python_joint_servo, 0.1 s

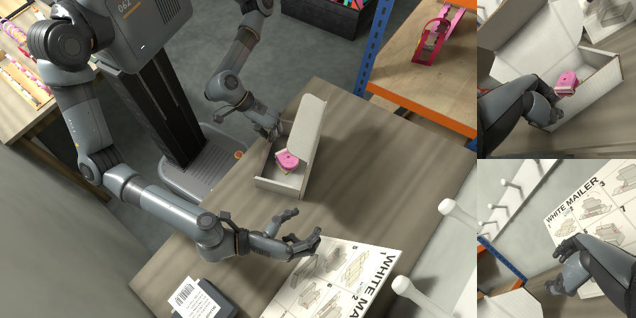R joints 13 31 -5 82 106 -32 5, 672 -215 161, 30 94 -19, 95 -29 10, 51, tips 17 13 123, 27 81 125, 6 81 125, -13 40 67. L joints 25 29 -77 111 -15 -89 95, 442 3 57, 14 1 -99, -97 -18 -14, 0, tips 17 -39 123, 24 -52 123, 6 -51 124, -14 -43 56. Torso joints 687. Base. Camera 741 -409 869, -37 32 -87, 82 55 -15
right.servo_j([0.234, 0.534, -0.089, 1.437, 1.843, -0.560, 0.079])
right.gripper.move(0.051)
right.move_thumb(0.017, 0.013, 0.123)
right.move_index(0.027, 0.081, 0.125)
right.move_middle(0.006, 0.081, 0.125)
right.move_ring(-0.013, 0.040, 0.067)
left.servo_j([0.440, 0.514, -1.337, 1.940, -0.258, -1.554, 1.664])
left.gripper.move(0.000)
left.move_thumb(0.017, -0.039, 0.123)
left.move_index(0.024, -0.052, 0.123)
left.move_middle(0.006, -0.051, 0.124)
left.move_ring(-0.014, -0.043, 0.056)
torso.move(0.687)
base.move(0.000, 0.000, 0.000)

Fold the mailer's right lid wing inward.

right.servo_j([0.309, 0.511, -0.077, 1.334, 1.856, -0.609, 0.037])
right.gripper.move(0.050)
right.move_thumb(0.016, 0.013, 0.123)
right.move_index(0.027, 0.080, 0.125)
right.move_middle(0.006, 0.080, 0.125)
left.servo_j([0.438, 0.513, -1.340, 1.926, -0.254, -1.546, 1.668])
left.move_thumb(0.022, -0.068, 0.108)
left.move_index(0.023, -0.038, 0.116)
left.move_middle(0.006, -0.033, 0.112)
